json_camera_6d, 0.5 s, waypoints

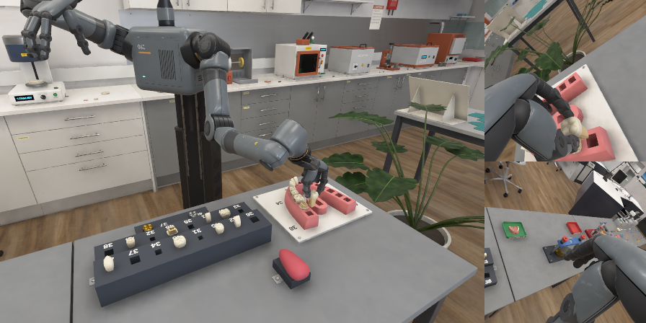R -437 -271 677, -1 90 44, -42 40 -82, 96, tips 17 -13 122, 29 106 123, 6 107 125, -18 107 121. L 212 90 830, -1 90 44, -80 26 -54, 11, tips 17 -27 123, 25 -64 125, 6 -45 64, -14 -43 56. Base. Camera 571, 1 -90 -44
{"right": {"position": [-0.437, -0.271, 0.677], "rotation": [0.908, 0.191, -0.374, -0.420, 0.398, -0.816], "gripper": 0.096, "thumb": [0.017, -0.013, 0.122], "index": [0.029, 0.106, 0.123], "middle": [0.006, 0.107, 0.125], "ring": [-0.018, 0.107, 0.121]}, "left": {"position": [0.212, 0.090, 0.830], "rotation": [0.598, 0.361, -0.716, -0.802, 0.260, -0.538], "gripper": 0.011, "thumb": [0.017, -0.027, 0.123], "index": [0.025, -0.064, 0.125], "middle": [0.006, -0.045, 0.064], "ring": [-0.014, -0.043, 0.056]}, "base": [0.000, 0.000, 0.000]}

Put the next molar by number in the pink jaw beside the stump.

{"right": {"position": [-0.438, -0.271, 0.678], "rotation": [0.908, 0.191, -0.374, -0.420, 0.397, -0.816], "gripper": 0.096, "thumb": [0.017, -0.013, 0.122], "index": [0.029, 0.106, 0.124], "middle": [0.006, 0.107, 0.125], "ring": [-0.018, 0.107, 0.121]}, "left": {"position": [0.211, 0.103, 0.836], "rotation": [0.590, 0.368, -0.718, -0.807, 0.256, -0.532], "gripper": 0.000, "thumb": [0.019, -0.037, 0.120], "index": [0.024, -0.055, 0.122], "middle": [0.006, -0.045, 0.064], "ring": [-0.013, -0.043, 0.056]}, "base": [0.000, 0.000, 0.000]}
